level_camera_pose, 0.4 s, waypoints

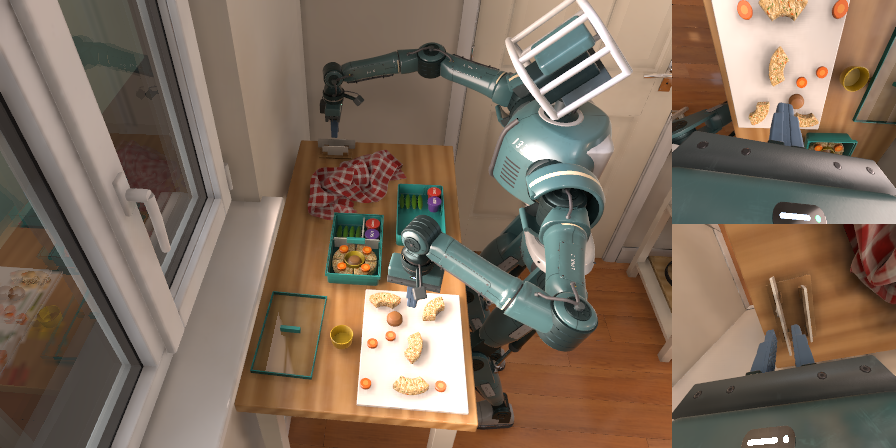R -32 1024 1501, 0 100 1, -10 1 -99, 22. L 143 947 728, -1 100 1, -96 -1 29, 0. Base. Camera 1099, -2 70 72, 100 3 0
R492756625500600501490501401022 L536737432499600501404499529000 B500500500

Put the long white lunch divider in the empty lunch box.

R492757625500600501490501400022
